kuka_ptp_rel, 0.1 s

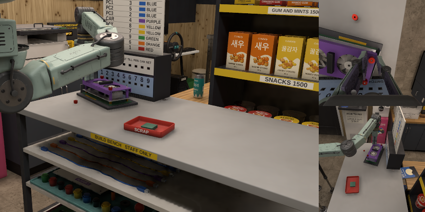R joints 2 100 -79 74 97 -104 -114, 710 350 91, 0 0 -100, -14 99 0, 22. Torso joints 618. Base. Camera -123 -876 400, 69 66 -29, 70 -72 4

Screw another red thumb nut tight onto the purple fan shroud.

PTP_REL {A1 -0.10, A2 -0.42, A3 0.60, A4 -0.07, A5 -0.58, A6 -0.46, A7 -6.66}
GRIP(8.3)
